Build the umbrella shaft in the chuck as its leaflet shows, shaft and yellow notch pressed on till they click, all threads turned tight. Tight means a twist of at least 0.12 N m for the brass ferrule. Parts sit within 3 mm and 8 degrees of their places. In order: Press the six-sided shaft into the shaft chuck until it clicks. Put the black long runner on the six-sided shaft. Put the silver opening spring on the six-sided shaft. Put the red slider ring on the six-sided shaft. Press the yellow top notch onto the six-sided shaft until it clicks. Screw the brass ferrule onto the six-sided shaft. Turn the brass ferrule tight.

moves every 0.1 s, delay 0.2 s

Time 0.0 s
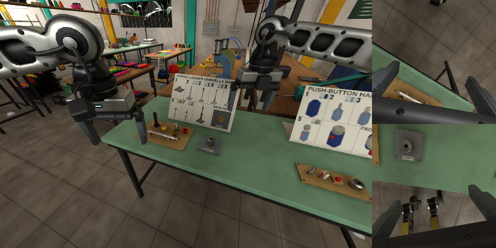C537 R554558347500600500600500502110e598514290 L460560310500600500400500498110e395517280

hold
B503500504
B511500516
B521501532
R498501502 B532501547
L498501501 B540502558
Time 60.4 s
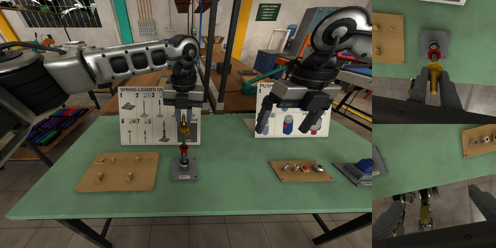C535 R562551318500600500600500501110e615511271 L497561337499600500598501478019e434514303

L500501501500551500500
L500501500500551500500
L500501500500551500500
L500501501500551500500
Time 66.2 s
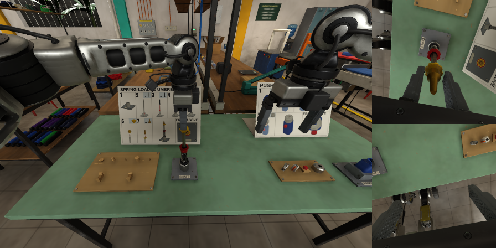C535 R562551318500600500600500501110e615511271 L497560337500600500495500600031e434508302

L500500500500500500469
hold
hold
hold
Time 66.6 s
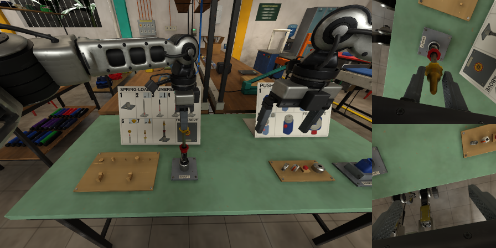C535 R562551318500600500600500501110e615511271 L497560337500600500491500600030e434508302

L500500500500504500500
L500500500500522500500
L500500500500542500500
L500500500500552500500
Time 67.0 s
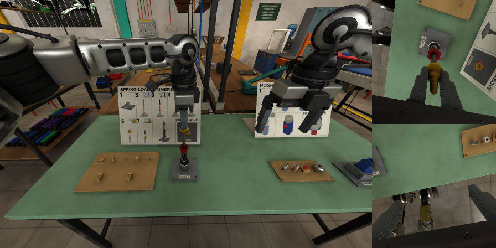C535 R562551318500600500600500501110e615511271 L497560337500600500497500600020e434508302

L500500500500554500500
L500500500500554500500
L500500500500553500500
L500500500500553501500
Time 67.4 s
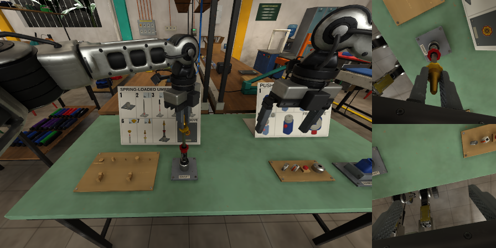C535 R562551318500600500600500501110e615511271 L497560337500600500567500574020e434510302

L500500500500554501500
L500500500500554500500
L500500500500553500500
L500500500500553500500
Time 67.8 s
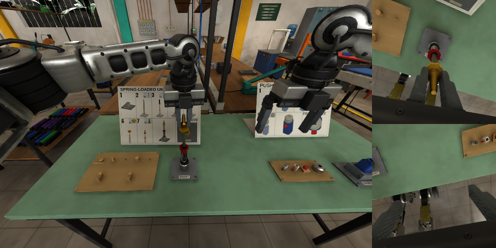C535 R562551318500600500600500501110e615511271 L497560337499600500600501503020e434512303

L500500500500554500500
L499500500500554500500
L499500500500554500500
L499500500500553501500
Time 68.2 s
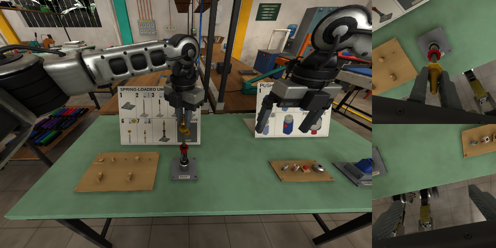C535 R562551318500600500600500501110e615511271 L497560337500600501572500430020e434514303

L499500500500553501500
L499500500500554500500
L499500501500554500500
L499500501500553500500
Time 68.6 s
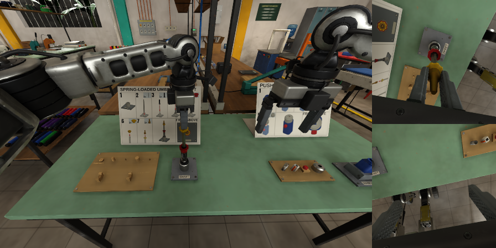C535 R562551318500600500600500501110e615511271 L497560337500600501500501400020e434516303

L499500501500553500500
L499500501500554500500
L500500501500554500500
L500500501500553500500
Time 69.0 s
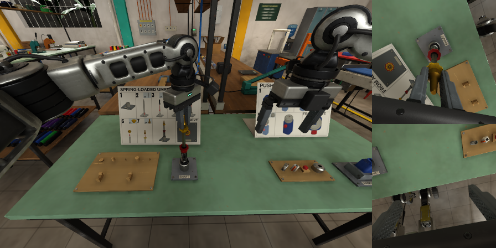C535 R562551318500600500600500501110e615511271 L497560337501600500428501431020e433518304

L500500501500553500500
L500500501501553500500
L500500501501554500500
L500500501500554500500
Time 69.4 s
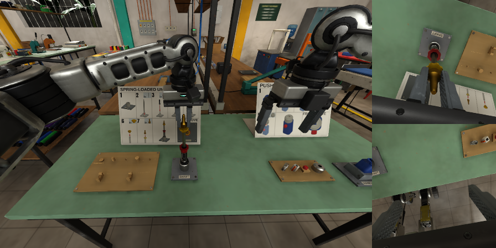C535 R562551318500600500600500501110e615511271 L497561337501600499400501494020e434519304

L500500501500550500500
L500500501500531500500
L500500501500511500500
hold
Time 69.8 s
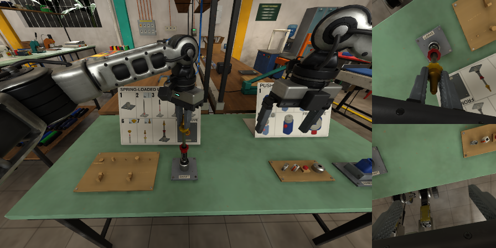C535 R562551318500600500600500501110e615511271 L497561337500600499425501566020e434520304

hold
L500500501501500500511
hold
hold
hold
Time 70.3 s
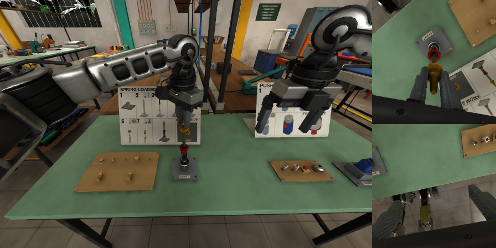C535 R562551318500600500600500501110e615511271 L497561337500600499432500573025e434520304

L501500499500496500500
L500500499500477500500
L500500500500458500500
L500500500500448500500
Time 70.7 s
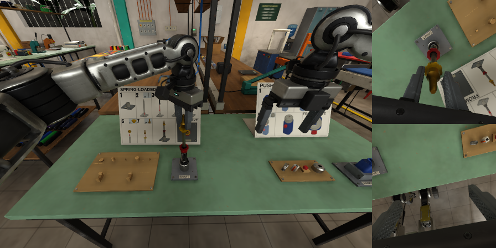C535 R562551318500600500600500501110e615511271 L497561337500600500432500573031e434520304

L500500500500447500500
L500500500500447500500e499494499
L500500500500446499500
L500500500500446499500
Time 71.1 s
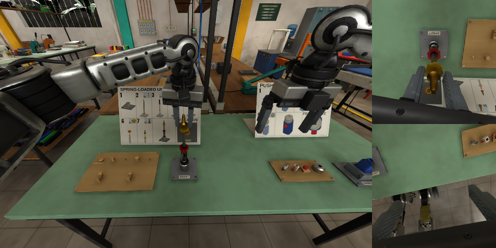C535 R562551318500600500600500501110e615511271 L497561337500600500400500510031e434519304

L500500500500447500500
L500500501500447500500
L500500500500446500500
L500500500500446500500
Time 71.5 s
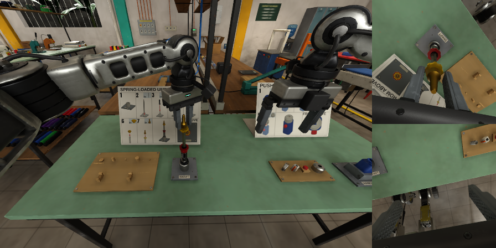C535 R562551318500600500600500501110e615511271 L497561337501600500424501435031e434517304

L500500500500446500500
L500500500500447500500
L500500500500447500500
L500500500500446500500
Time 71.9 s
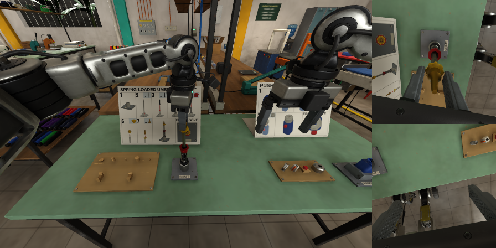C535 R562551318500600500600500501110e615511271 L497561337500600500494500400031e434516304

L500500500500446500500
L500500500500447500500
L500500500500447500500
L500500500500446500500
